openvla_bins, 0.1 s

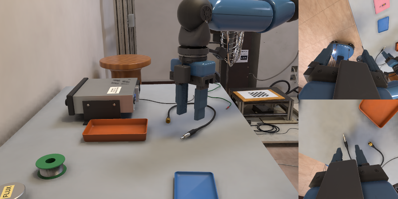R 98 28 688, 0 96 29, -69 -21 70, 42. L 305 -90 343, 4 94 33, -81 -16 56, 94. Camera 311, -3 -94 -33

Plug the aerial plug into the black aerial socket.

130 134 129 128 125 127 85 128 128 128 128 128 128 255
